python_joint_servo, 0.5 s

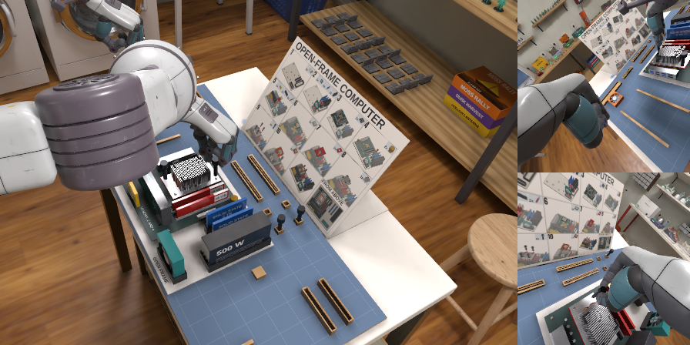R joints 125 17 -122 93 -111 83 -50, 780 -36 115, 0 0 -100, 66 -75 0, 4, tips 21 40 153, 24 73 155, 9 56 79. L joints 133 72 -121 118 67 -44 37, 670 327 183, 0 1 -100, -95 33 0, 0, tips 30 -54 100, 26 -60 154, 8 -54 93. Torso joints 469. Camera 501 -738 926, 33 58 -75, 91 -41 8
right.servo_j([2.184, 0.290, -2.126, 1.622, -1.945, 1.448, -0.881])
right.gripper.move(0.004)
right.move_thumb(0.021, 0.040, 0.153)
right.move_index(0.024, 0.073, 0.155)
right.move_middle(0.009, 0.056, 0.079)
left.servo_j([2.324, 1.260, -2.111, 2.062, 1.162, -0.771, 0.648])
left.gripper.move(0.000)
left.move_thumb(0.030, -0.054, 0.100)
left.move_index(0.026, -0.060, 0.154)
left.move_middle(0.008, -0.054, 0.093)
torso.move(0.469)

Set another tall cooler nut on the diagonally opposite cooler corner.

right.servo_j([2.176, 0.295, -2.128, 1.618, -1.947, 1.437, -0.894])
right.gripper.move(0.000)
right.move_thumb(0.022, 0.048, 0.151)
right.move_index(0.025, 0.066, 0.152)
right.move_middle(0.009, 0.055, 0.080)
left.move_thumb(0.030, -0.054, 0.101)
left.move_index(0.026, -0.059, 0.154)
left.move_middle(0.008, -0.054, 0.094)
